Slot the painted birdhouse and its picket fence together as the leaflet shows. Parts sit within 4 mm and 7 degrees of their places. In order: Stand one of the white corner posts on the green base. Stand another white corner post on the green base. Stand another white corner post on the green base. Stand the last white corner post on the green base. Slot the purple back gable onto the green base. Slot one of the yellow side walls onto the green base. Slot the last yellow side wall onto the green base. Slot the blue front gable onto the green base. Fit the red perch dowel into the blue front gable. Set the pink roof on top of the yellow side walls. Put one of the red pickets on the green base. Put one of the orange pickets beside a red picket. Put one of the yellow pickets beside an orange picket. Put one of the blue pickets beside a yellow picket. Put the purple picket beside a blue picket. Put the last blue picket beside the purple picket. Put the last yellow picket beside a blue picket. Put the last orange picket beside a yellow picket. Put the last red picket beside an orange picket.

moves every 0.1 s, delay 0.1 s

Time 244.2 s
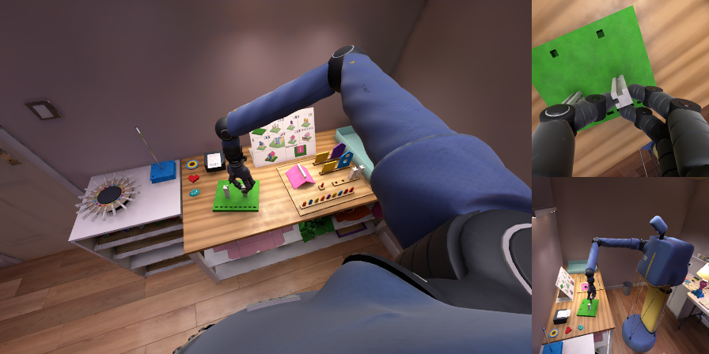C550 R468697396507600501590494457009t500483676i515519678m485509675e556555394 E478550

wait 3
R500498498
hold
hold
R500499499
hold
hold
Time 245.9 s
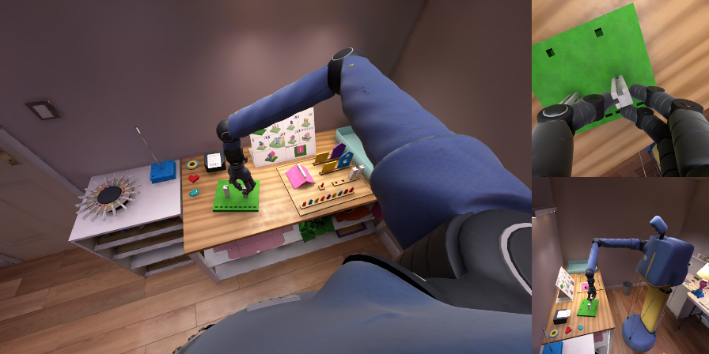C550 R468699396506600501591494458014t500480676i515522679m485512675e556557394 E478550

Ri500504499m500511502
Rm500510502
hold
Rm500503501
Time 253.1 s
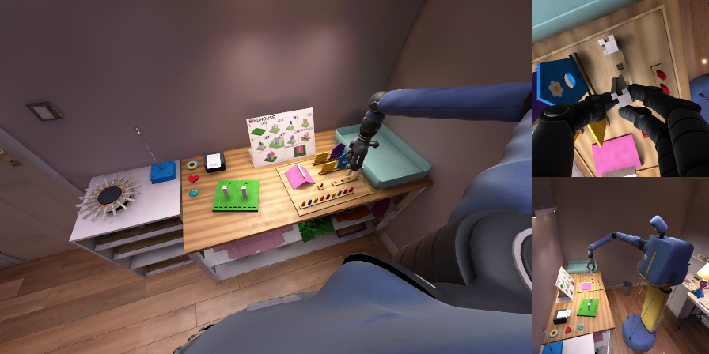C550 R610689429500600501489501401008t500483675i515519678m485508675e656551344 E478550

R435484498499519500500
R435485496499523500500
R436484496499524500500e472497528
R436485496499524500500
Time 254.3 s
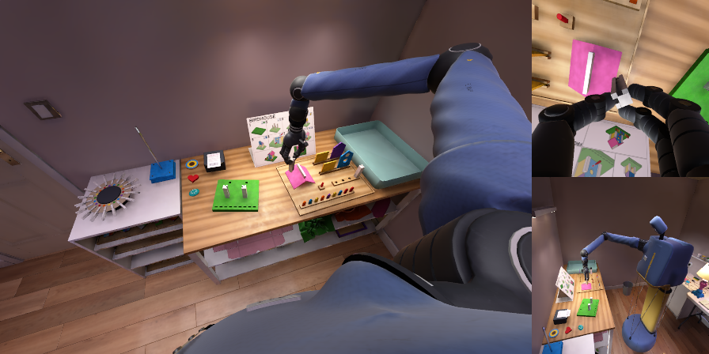C550 R527675427499600498410498457008t500483675i515519678m485508675e615550377 E478550

R435505496500525501500
R435506497500525501500
R436508496500524501500
R436509497500524501500e449516514
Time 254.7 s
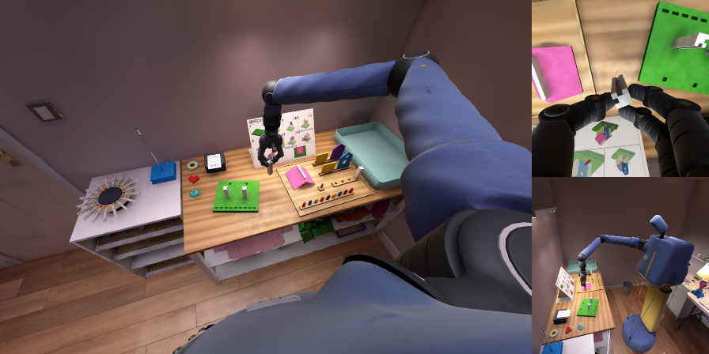C550 R499679426497600498400497492008t500483675i515519678m485508675e595557386 E478550

R435510496501524501500e447516512
R435510496501523501500e447518509
R436509496501520501500e447518506
R439510497501516501500e446517504
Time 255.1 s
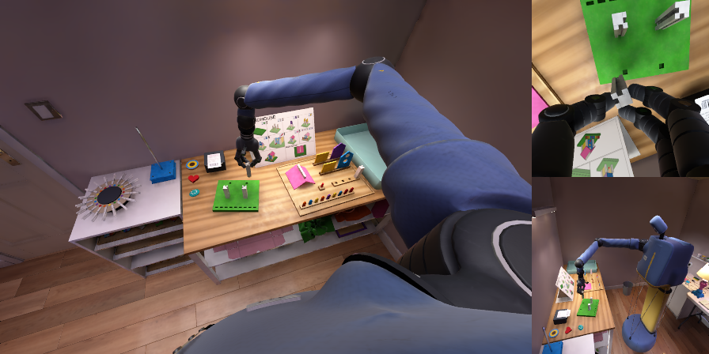C550 R471683425496600499404497528008t500483675i515519678m485508675e571562392 E478550

R449512497501511501500e452515502
R461513497501506501500
R479513498
R493512498
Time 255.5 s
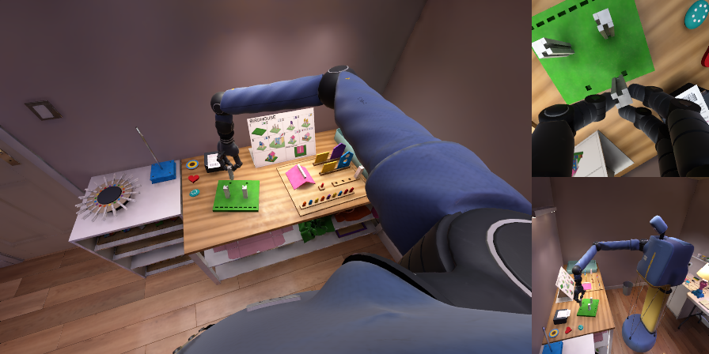C550 R449689424496600500411496545008t500483675i515519678m485508675e551568393 E478550

R500506499500500501500t500507498i500486495
hold
hold
R499499498501500500500
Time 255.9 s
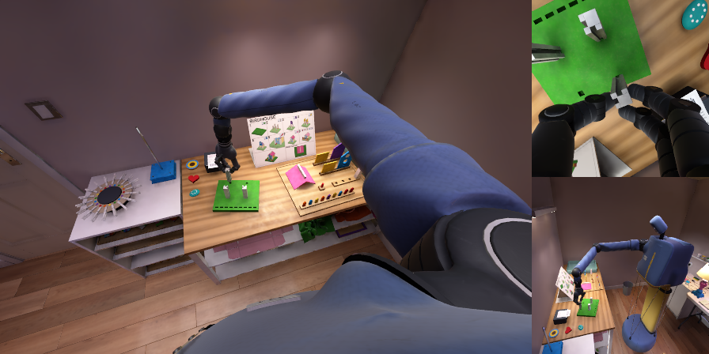C550 R447693424495600500411495545008t500482676i515518678m485508675e549571392 E478550

hold
R500498499
hold
hold
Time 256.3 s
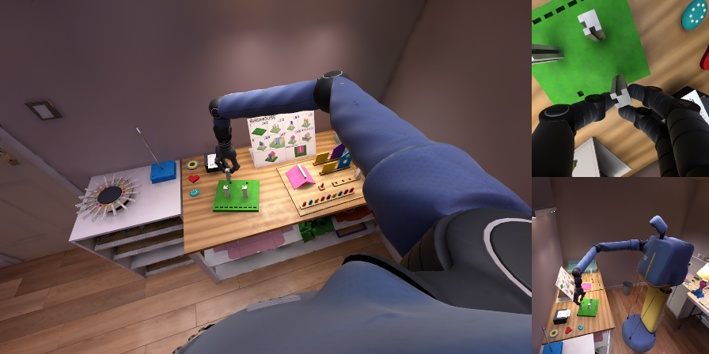C550 R447693424495600501411495545009t500482676i515518678m485508675e550571393 E478550

hold
R501499499
hold
R500498498
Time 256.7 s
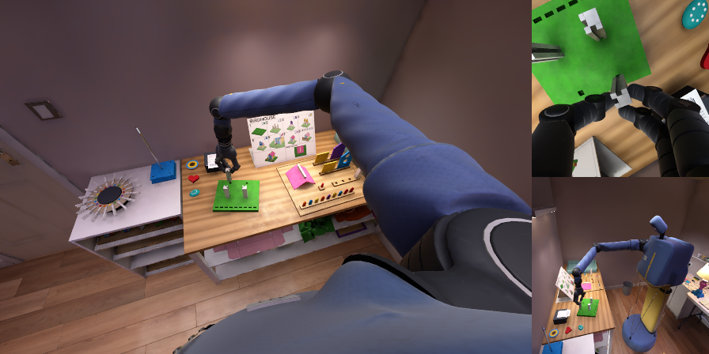C550 R448693424495600501411495545009t500482676i515518678m485508675e550571392 E478550

hold
hold
R499503498500500498500
R498508498500500497500
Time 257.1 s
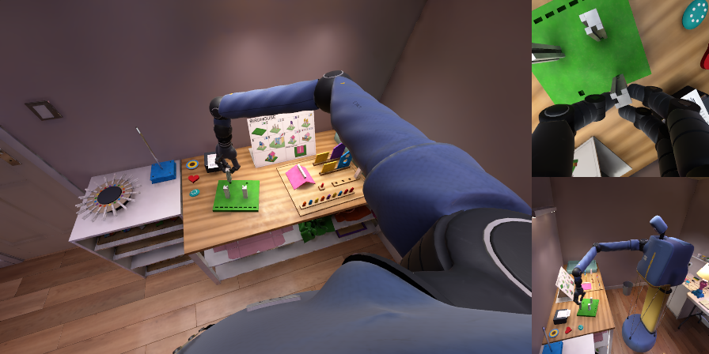C550 R448693424495600501411495545009t500482676i515518678m485508675e550571393 E478550

R497507498
hold
R501500498
R501501498
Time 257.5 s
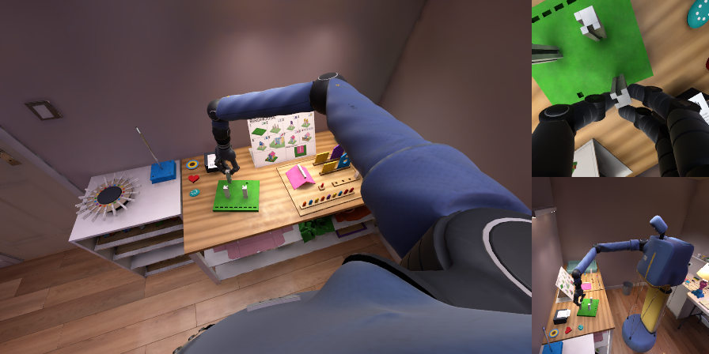C550 R447695423497600500411497545009t500482676i515518678m485508675e547572392 E478550

R500502499
R499501499
hold
hold
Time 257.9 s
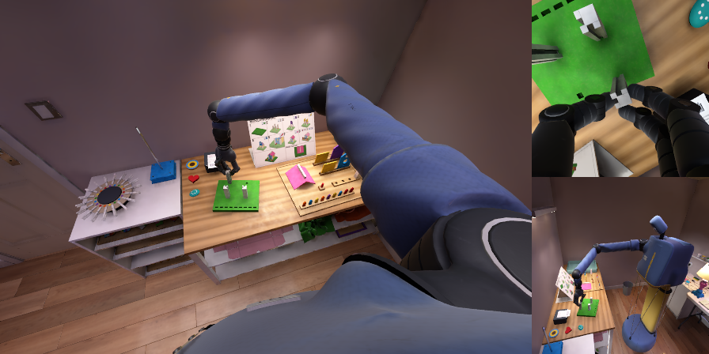C550 R447697423497600500411497545009t500482676i515518678m485508675e547573392 E478550

hold
R500503499
R500508499t500506498i500490496m500499500
Rt500502499i500496499
Rt500499500i500501500m500501500
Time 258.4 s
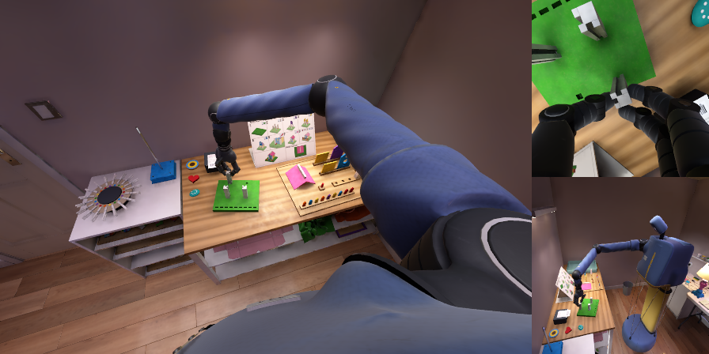C550 R447699424497600500411497545009t500482676i515518678m485508675e546574392 E478550

R499499498t500498500i500502500m500503500
Rt500497500i500503500m500505500
Rt500496500i500504500m500505501
Rt500492500i500506500m500512502
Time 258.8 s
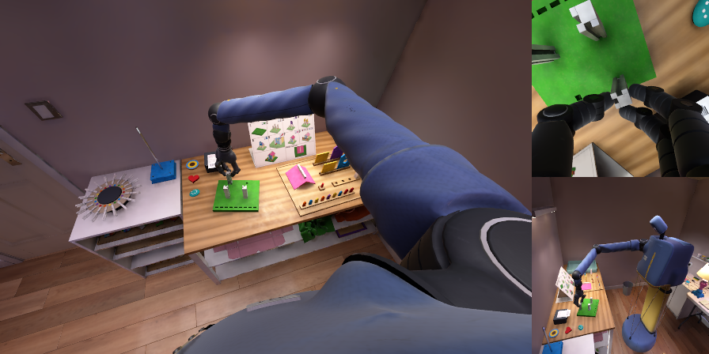C550 R447699423497600500411497545013t500480676i515521679m485510675e546574392 E478550

Rt500494500i500504499m500512502
Rm500511502
Rm500506502
Rm500503501
